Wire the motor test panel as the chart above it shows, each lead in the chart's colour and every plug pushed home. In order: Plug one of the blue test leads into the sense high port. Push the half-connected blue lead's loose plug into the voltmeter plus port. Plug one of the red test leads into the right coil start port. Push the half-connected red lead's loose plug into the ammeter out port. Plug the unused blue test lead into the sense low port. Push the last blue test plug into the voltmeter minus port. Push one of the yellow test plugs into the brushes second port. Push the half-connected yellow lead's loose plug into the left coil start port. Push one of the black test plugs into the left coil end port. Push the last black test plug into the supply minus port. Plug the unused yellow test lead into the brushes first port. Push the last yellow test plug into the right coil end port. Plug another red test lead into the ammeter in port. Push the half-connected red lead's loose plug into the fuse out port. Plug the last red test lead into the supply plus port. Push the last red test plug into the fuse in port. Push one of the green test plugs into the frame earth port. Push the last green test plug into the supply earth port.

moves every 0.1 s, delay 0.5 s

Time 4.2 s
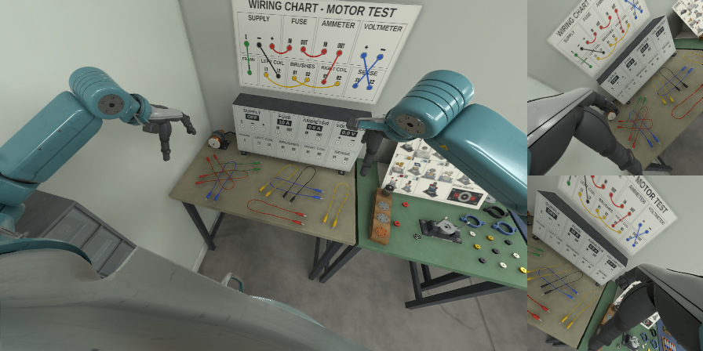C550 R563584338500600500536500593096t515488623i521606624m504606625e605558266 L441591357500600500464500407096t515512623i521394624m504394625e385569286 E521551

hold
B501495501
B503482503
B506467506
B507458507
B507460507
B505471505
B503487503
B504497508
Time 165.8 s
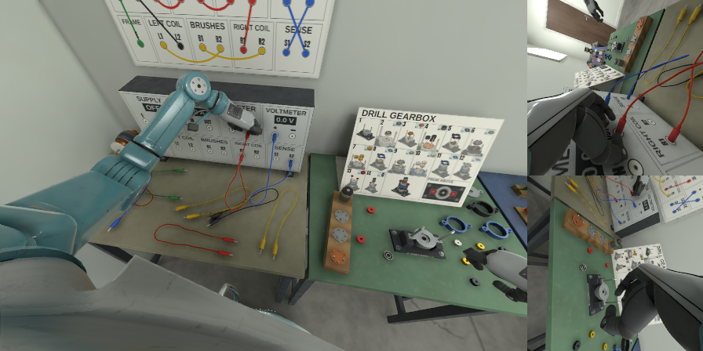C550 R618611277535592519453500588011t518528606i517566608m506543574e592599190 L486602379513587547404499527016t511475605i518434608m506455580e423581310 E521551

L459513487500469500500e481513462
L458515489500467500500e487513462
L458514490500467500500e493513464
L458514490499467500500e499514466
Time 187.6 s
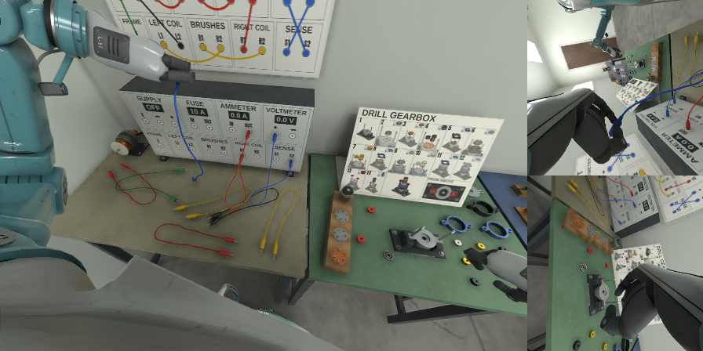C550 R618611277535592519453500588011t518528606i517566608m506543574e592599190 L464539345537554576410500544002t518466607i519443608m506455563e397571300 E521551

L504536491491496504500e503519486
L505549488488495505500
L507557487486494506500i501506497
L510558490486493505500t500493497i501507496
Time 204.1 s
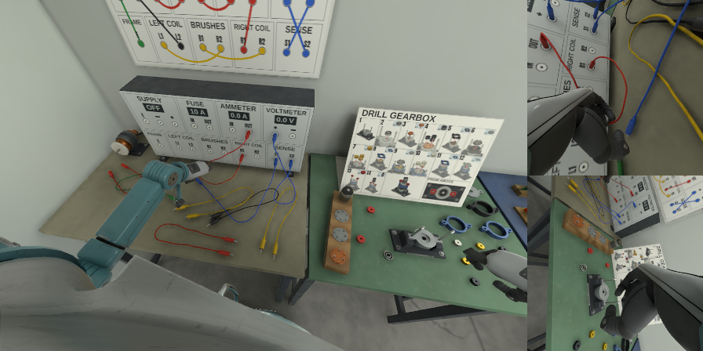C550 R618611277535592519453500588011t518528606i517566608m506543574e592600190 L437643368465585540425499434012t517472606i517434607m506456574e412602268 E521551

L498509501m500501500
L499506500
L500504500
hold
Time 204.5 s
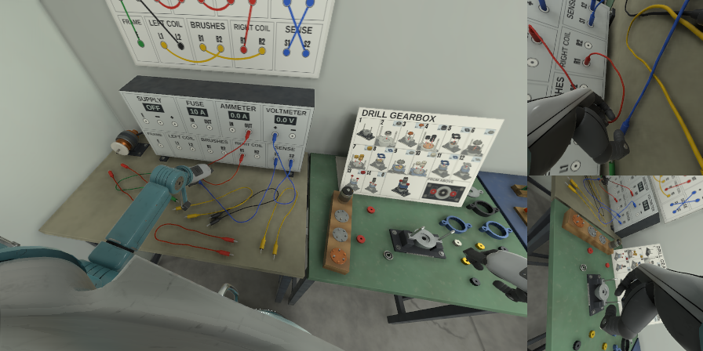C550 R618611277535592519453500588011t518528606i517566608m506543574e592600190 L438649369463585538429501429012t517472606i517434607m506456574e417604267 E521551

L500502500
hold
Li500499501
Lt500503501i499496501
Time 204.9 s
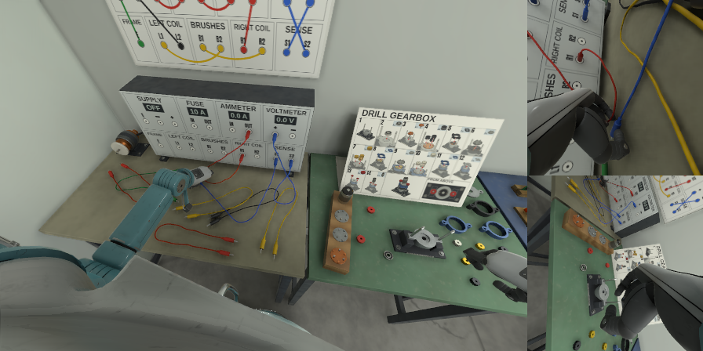C550 R618611277535592519453500588011t518528606i517566608m506543574e592599190 L437652370463585538429500429011t517472606i517435607m506457574e417605268 E521551

L499499500t499510502i498489501
L499496500t497517503i497481502m499499500
L499495500t497521509i498479510
L500495500t499512509i499489509
L500495500t499503506i500498506
L500495500t501498502
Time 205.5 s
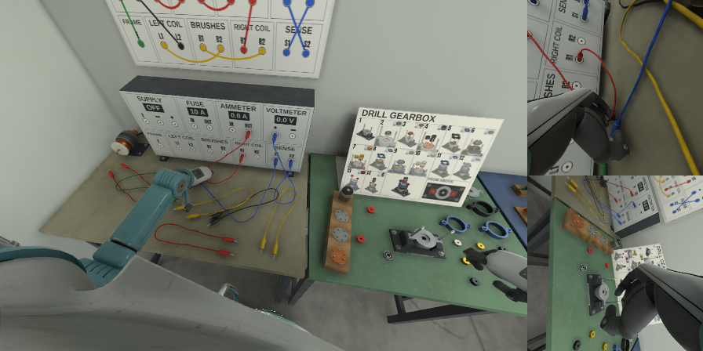C550 R618611277535592519453500588011t518528606i517566608m506543574e592600190 L437652370463585538429500429017t517476607i517431608m506457574e417605268 E521551

L500494500m501500500
L500493500i500501500
L499490500
L499487500
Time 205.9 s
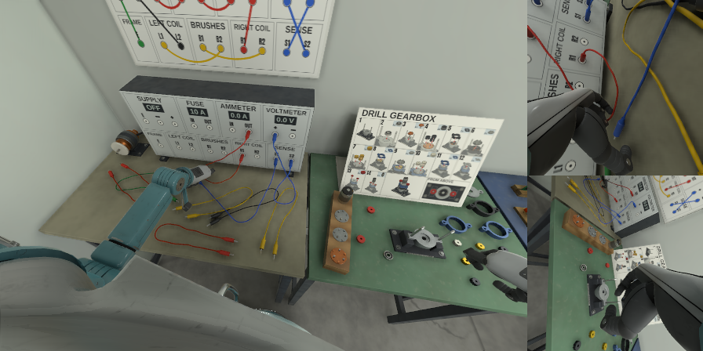C550 R618611277535592519453500588011t518528606i517566608m506543574e592600190 L437650370463585537429500429044t514494616i515412618m505456574e417604268 E521551

L500483500
L501481500
L501482500
L500486500
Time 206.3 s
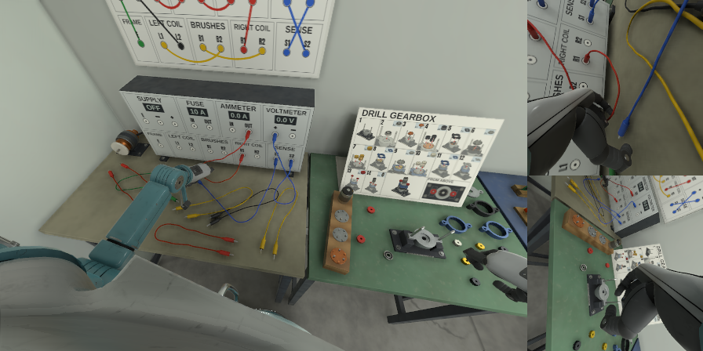C550 R618611277535592519453500588011t518528606i517566608m506543574e592600190 L437647370463585537429500429041t515491617i515414618m506456574e416604268 E521551

L500492500
L500497500
hold
hold
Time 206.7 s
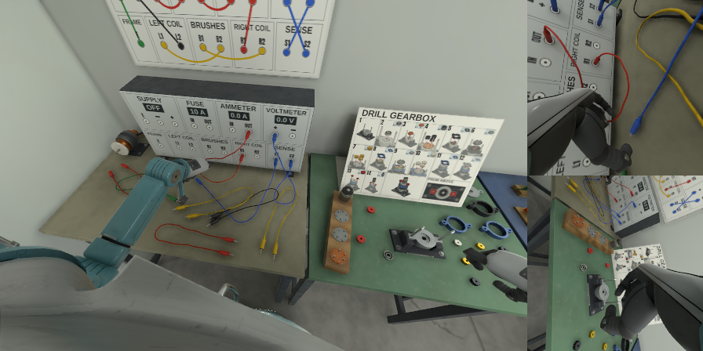C550 R618611277535592519453500588011t518528606i517566608m506543574e592600190 L437639370463585537429500429041t515491617i515414618m506456574e414603269 E521551

Lm499506503
Lm499502508
Lm499494514
Lm499492515
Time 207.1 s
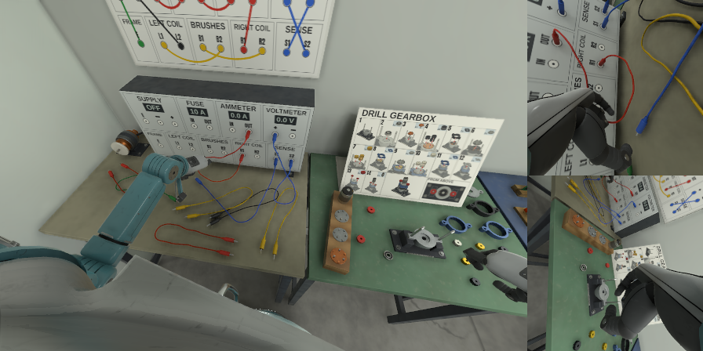C550 R618611277535592519453500588011t518528606i517566608m506543574e592600190 L437637370463585537429500429041t515491617i515414618m506456574e414603269 E521551

Lm499490514
Lm500488513
Li500501500m500486513
Lm500485511
Lm500483510
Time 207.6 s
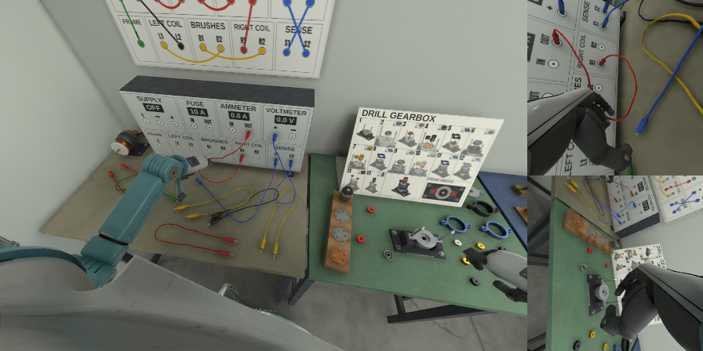C550 R618611277535592519453500588011t518528606i517566608m506543574e592600190 L437637370463585537429500429042t515491617i515414618m505454589e414603269 E521551

Lm500481508
Lm500481507
Lm500484506
Lm500488505
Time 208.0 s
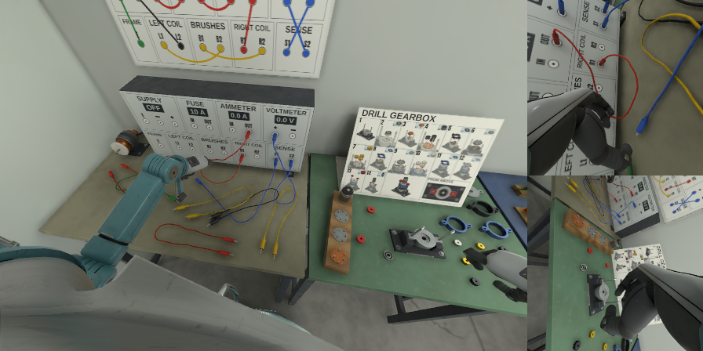C550 R618611277535592519453500588011t518528606i517566608m506543574e592600190 L437637370463585537429500429050t515491617i515414618m505439606e414603269 E521551

Lm500490504
Lm501490504
Lm501490504
L500498501t500502503i499502505m501530483e504501500
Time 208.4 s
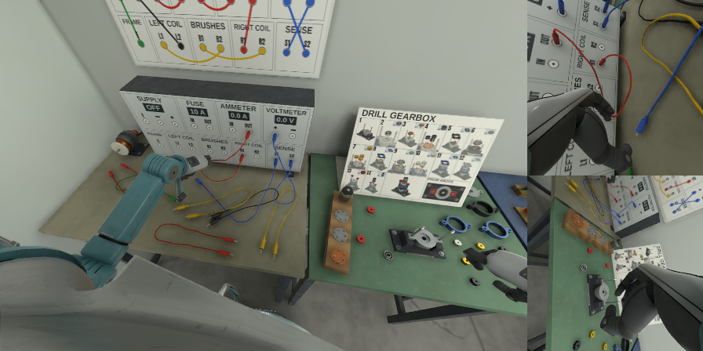C550 R618611277535592519453500588011t518528606i517566608m506543574e592600190 L437637370463585537429500429061t515491617i516412618m504420615e414603269 E521551

L501494502t500506507i499502507m503541446
L502489502i499497507m503535447
L503486503i500498502m501509479
L503483503m500501501
L503482503m500499506
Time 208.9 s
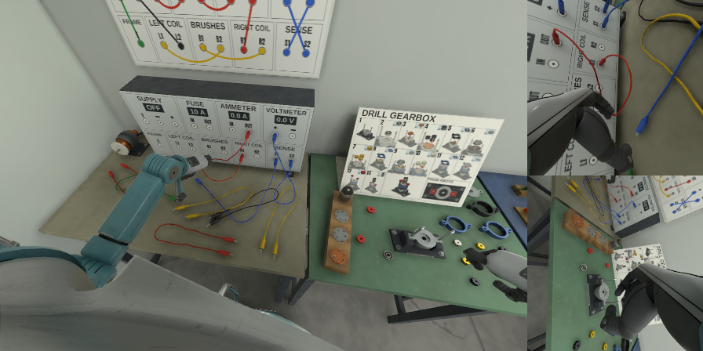C550 R618611277535592519453500588011t518528606i517566608m506543574e592600190 L437637370463585537429500429060t515492618i516412620m504422617e414603269 E521551

L502485502m500499502
L501491501
hold
hold
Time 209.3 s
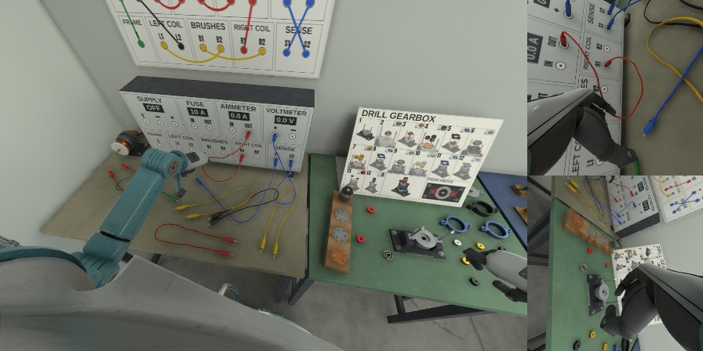C550 R618611277535592519453500588011t518528606i517566608m506543574e592600190 L438632371463585538429500429049t515497624i515409626m506457572e414602271 E521551

hold
hold
L500502500t501498498i500504495
L500505499t501492492i500510487
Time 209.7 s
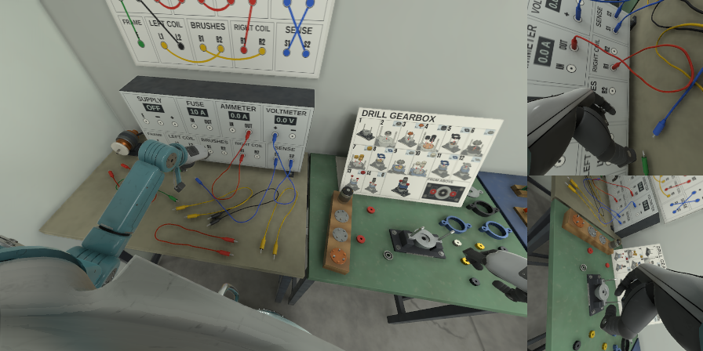C550 R618611277535592519453500588011t518528606i517566608m506543574e592600190 L439627371463585537429500429050t515497624i515409626m506456574e414602273 E521551

L500509498t501488483i501511483
L500512498t500490486i501510488
L500513498t500490491i501510495
L501514497t501490497i501510499
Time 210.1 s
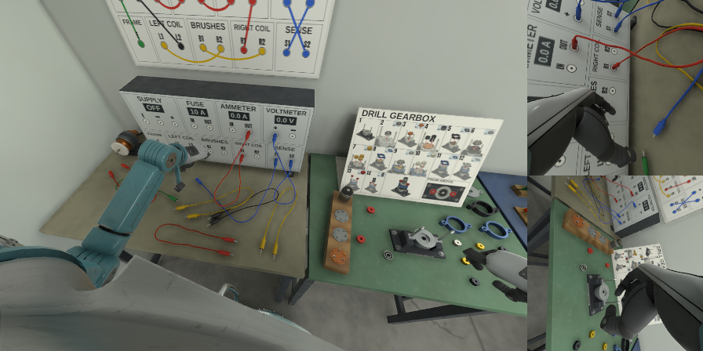C550 R618611277535592519453500588011t518528606i517566608m506543574e592600190 L439628371463585537429500429048t515496623i515411625m506456574e414602273 E521551

L500514496t501493499i501506500
L500514497t501494500
L500514498t500497498i501506497m500500499
L500515497t499504500i500503500m500500501
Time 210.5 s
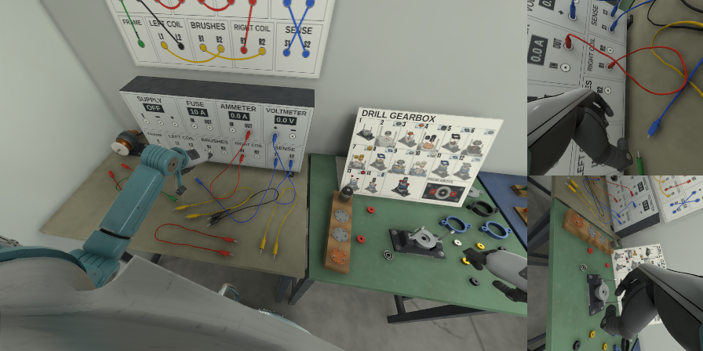C550 R618611277535592519453500588011t518528606i517566608m506543574e592600190 L439632371463585537429500429026t516483608i516426608m506456574e415603271 E521551

L500514497t499500500m500500501
L500512497t500498500i500502500m500500501
L500509498t501487495i502512494m500500497
L500506499t501497500i500499500m500500499
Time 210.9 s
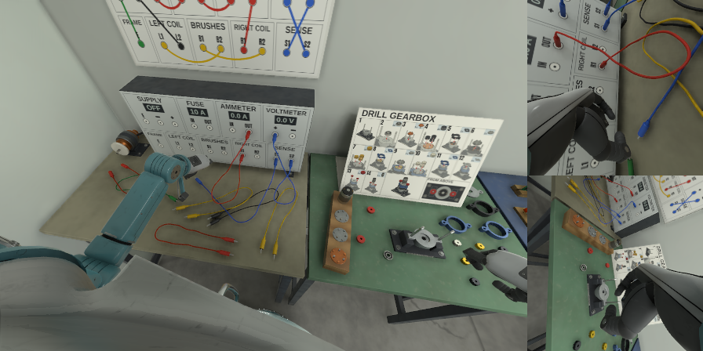C550 R618611277535592519453500588011t518528606i517566608m506543574e592600190 L439638369463585537429500429014t517474606i518433607m506456574e415603269 E521551

L500503500m500500501
hold
L500500500t500502501m500500501
hold
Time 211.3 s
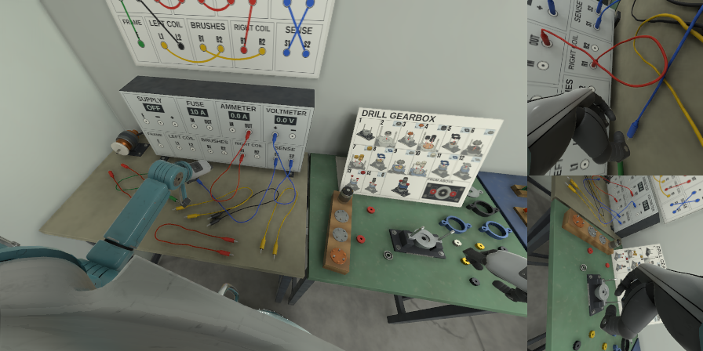C550 R618611277535592519453500588011t518528606i517566608m506543574e592600190 L439643368463585537429500429008t517471605i518439606m506457574e416604267 E521551

hold
hold
L500500499
hold
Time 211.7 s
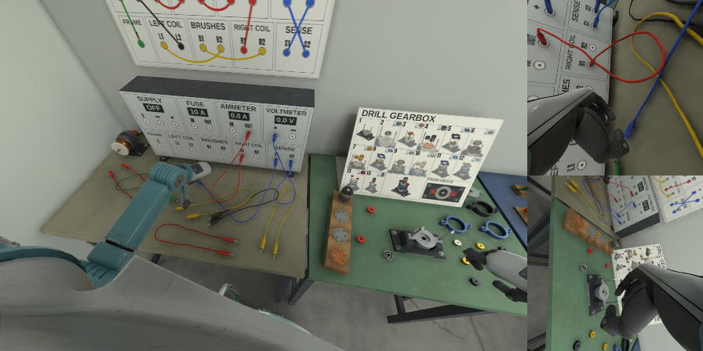C550 R618611277535592519453500588011t518528606i517566608m506543574e592600190 L439644368463585537429500429011t517471606i518434608m506457574e416604267 E521551

L500500499500500501500
hold
L500500500
hold
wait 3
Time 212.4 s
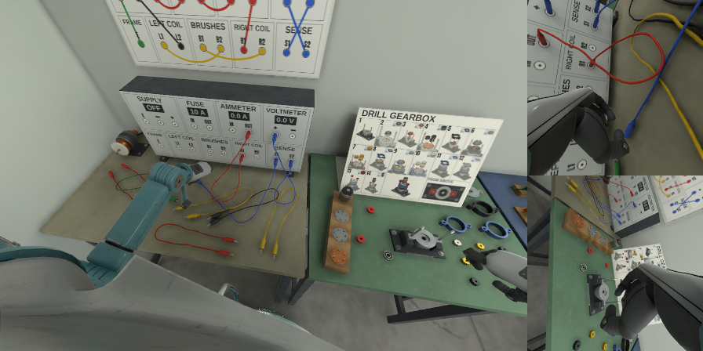C550 R618611277535592519453500588011t518528606i517566608m506543574e592600190 L439644368462585537429500429011t517471606i518434608m506457574e416604267 E521551

hold
L498507502
L496514504500500499500
L496516505
L497514503
L498511502
L499508501
L500506501
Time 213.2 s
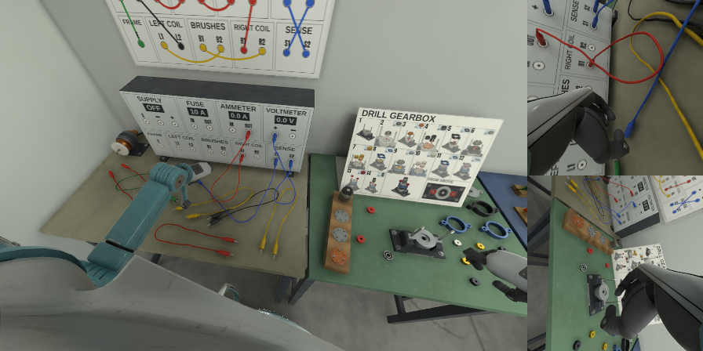C550 R618611277535592519453500588011t518528606i517566608m506543574e592600190 L438646368462585537429500429011t517471607i518434608m506457574e416604267 E521551

L500504500
L500502500
hold
hold
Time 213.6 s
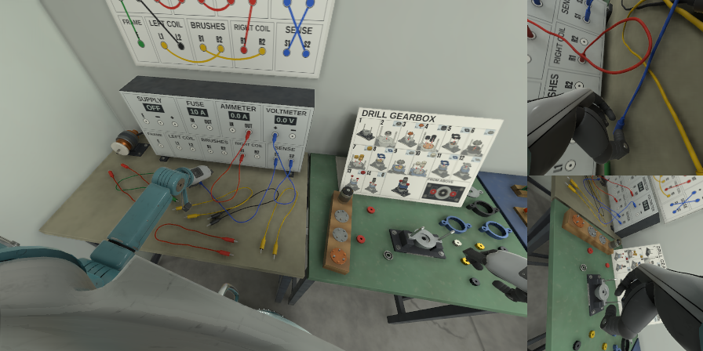C550 R618611277535592519453500588011t518528606i517566608m506543574e592600190 L437652370463585537429500429011t517471607i518434608m506457574e417604268 E521551

Lt500495500i500505500
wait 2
L499502499i501504500
Li501504501
Lt501498500i501504501
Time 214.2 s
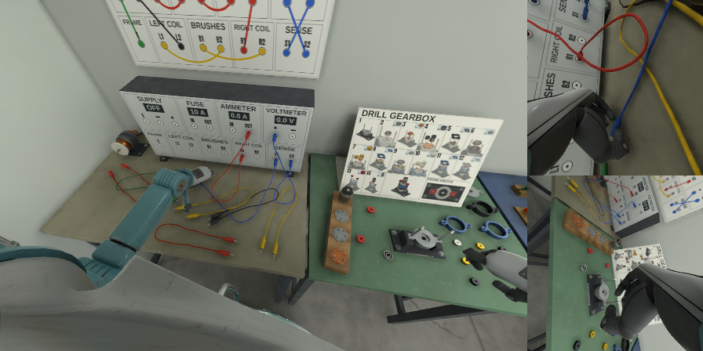C550 R618611277535592519453500588011t518528606i517566608m506543574e592600190 L437652370463585538429500429011t517471606i518435607m506457574e417604268 E521551

Lt501501500i499500500
L499503499t501498498i500503498m500500499
Lt501494496i501506496m500500497
Lt501491496i502509496
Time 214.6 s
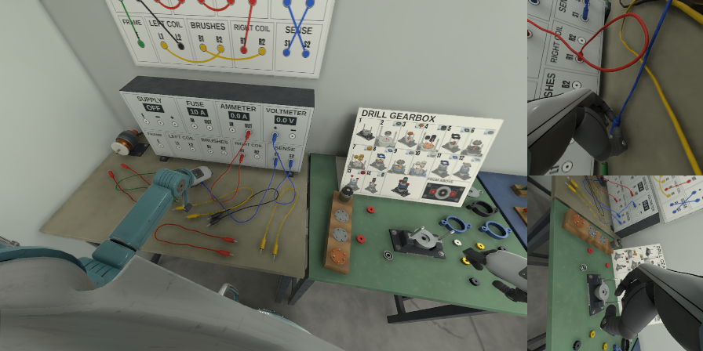C550 R618611277535592519453500588011t518528606i517566608m506543574e592600190 L437652370463585538429501429003t517466606i518440607m506457574e417604268 E521551

L500500499m500500497
L500496499t501490496i502509496m500500497
L500488498i501510495m500500497
L501477498t500493497i500507497m500500497
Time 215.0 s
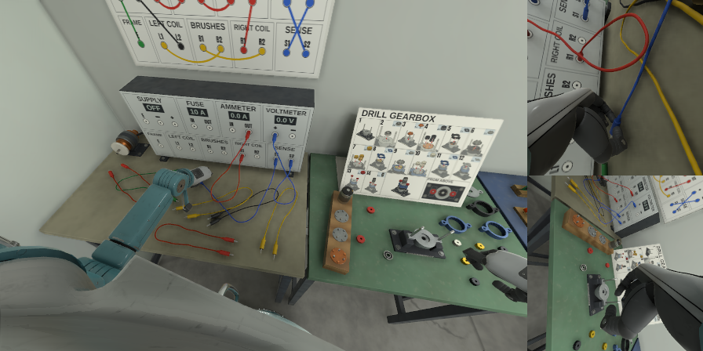C550 R618611277535592519453500588011t518528606i517566608m506543574e592600190 L437653370463585538429501429002t518466605i518442607m506457574e417604268 E521551

L503470490500502500500t500496498i500504498m500500497e492498493
L504466479500507500500m500500497e483495486
L503468465500513500500i501505498m500500497e470489476
L501472452500519500500t500494497i501506497m500500497
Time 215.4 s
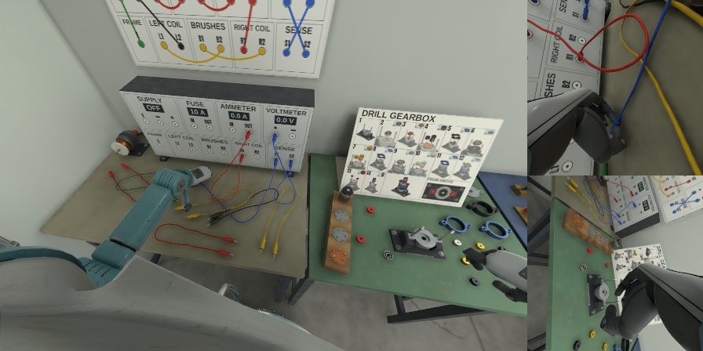C550 R618611277535592519453500588011t518528606i517566608m506543574e592600190 L437651370463585537429500429001t518465606i520442607m506456570e416604268 E521551

L501476445499522500500i501507496m500499498
L502477443499524500500t501492496i502508495
L510475448499526500500t501491496i502509495m500499499
L521472457499527499500t501490495i502510494e467463492
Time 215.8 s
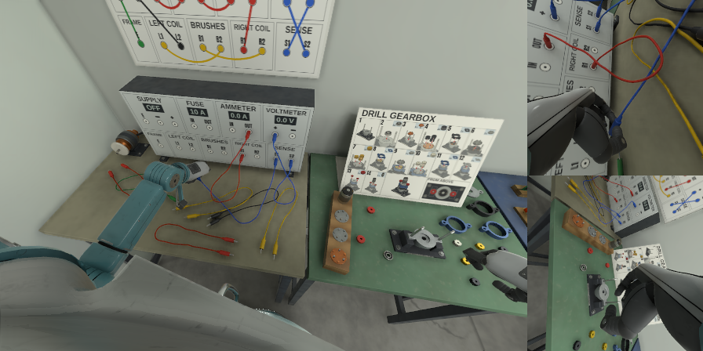C550 R618611277535592519453500588011t518528606i517566608m506543574e592600190 L438638364465585540425500434001t518465606i518442608m506456566e409601262 E521551

L532468469499527499500
L542465479498528499500t501489495
L548463484498528500500
L550463486498528500500e496480559
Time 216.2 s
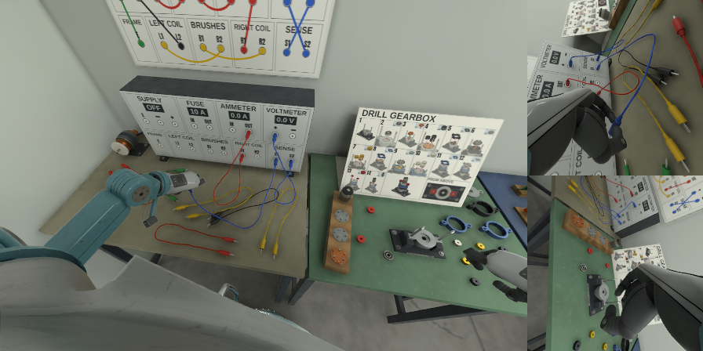C550 R618611277535592519453500588011t518528606i517566608m506543574e592600190 L440628341480585549408500462001t518465606i519442608m506456563e389586248 E521551

L549468490498523500500e506487560
L546476497499516500500e521507552
L545482504499510500500e537527544
L551487512499504499500t501491496i502509495e551535543
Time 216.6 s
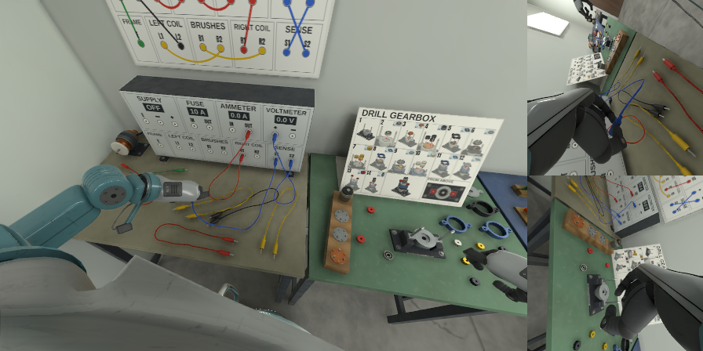C550 R618611277535592519453500588011t518528606i517566608m506543574e592600190 L456614329501586551400500501002t518465606i518442608m506455563e381575260 E521551

L558490518500499499500t501492497i502508496e561532544
L560492521500496499500t500493497i501507496e566525540
L558493523500496500500i501508496e565516534
L552499529500495500500t500491496i501509495
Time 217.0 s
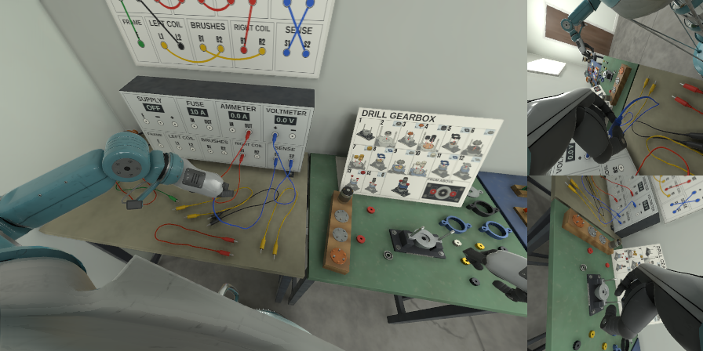C550 R618611277535592519453500588011t518528606i517566608m506543574e592600190 L476602326514587548405499530001t518465606i518442608m506455563e389578282 E521551

L544505536501494499500t501490495i502510494
L534512545501494499500i502511494
L525516551500494499500
L518516550500495499500
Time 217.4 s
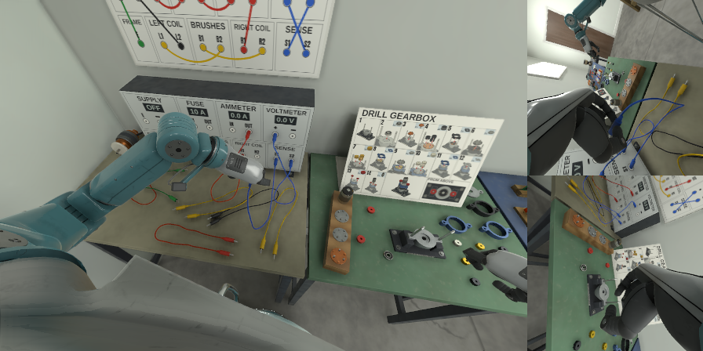C550 R618611277535592519453500588011t518528606i517566608m506543574e592599190 L500598333514587547404500528001t517465606i519442608m506455563e416588299 E521551

L513513545501496499500
L508509538501497499500
L504505531
L501503522
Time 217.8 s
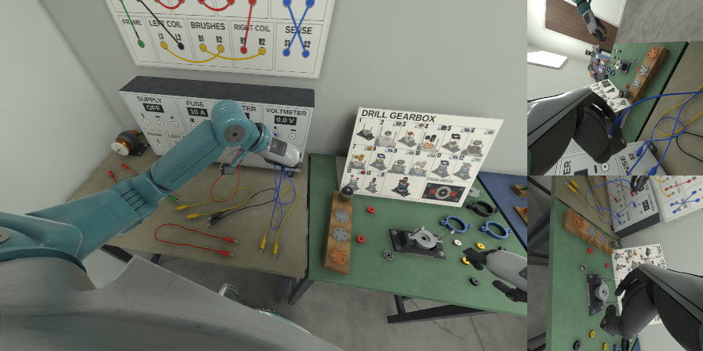C550 R618611277535592519453500588011t518528606i517566608m506543574e592600190 L517601349510587548402499521001t517465606i519442608m506455563e434588307 E521551

L501502514t501492496i501509494
L500501507t501495498i501506496
Lt501496498i501505497
hold
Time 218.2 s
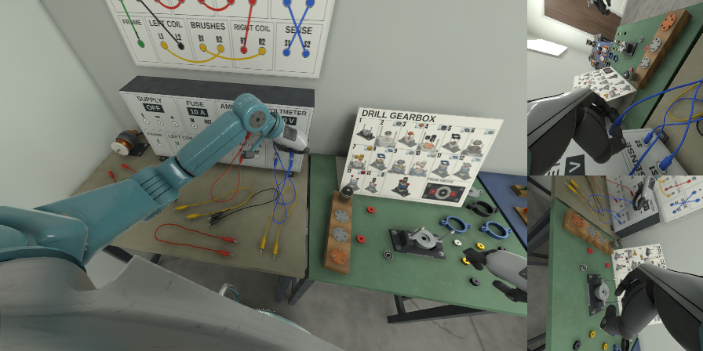C550 R618611277535592519453500588011t518528606i517566608m506543574e592600190 L523606367508587549401500516001t517465606i519443608m506455563e442584311 E521551

Lt500496498
hold
hold
hold
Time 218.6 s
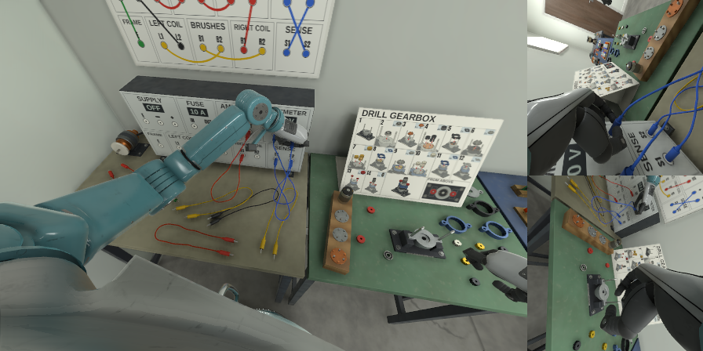C550 R618611277535592519453500588011t518528606i517566608m506543574e592600190 L523606372508587549401500516002t518465606i519443608m506455563e443583312 E521551

L500500501498500501500
L500501503495500502500
L501500504493500502500
L501500504493500501500
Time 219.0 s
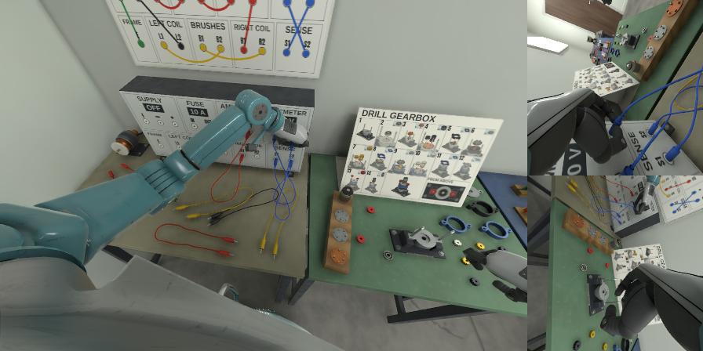C550 R618611277535592519453500588011t518528606i517566608m506543574e592600190 L523606372508587549401501516002t517466606i519443608m506455563e443583312 E521551

L501500504495500500500
L500501504
L501500505
L501499506
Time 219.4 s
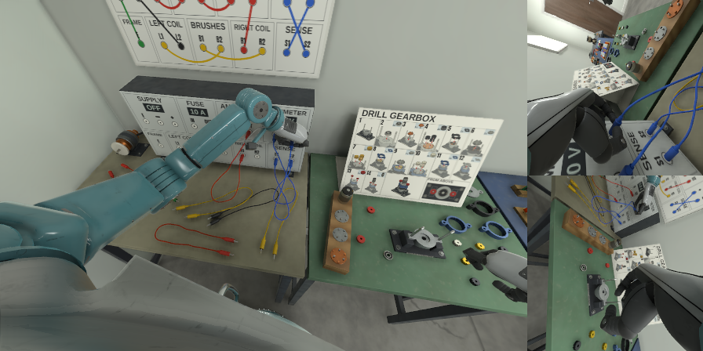C550 R618611277535592519453500588011t518528606i517566608m506543574e592600190 L523607373507589545401499516002t517466606i519443608m506455563e445581314 E521551

L501500506
L501500505
Li500506497
Lt501494498i501507496
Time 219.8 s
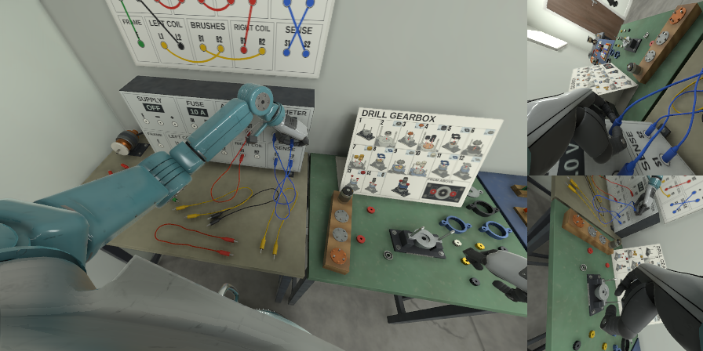C550 R618611277535592519453500588011t518528606i517566608m506543574e592600190 L524607374506592540401500516002t517466606i519443608m506455563e447579315 E521551

Lt500493497i501508495
Lt501491496i502509495
hold
L500500503500502500500t501488495i502511493
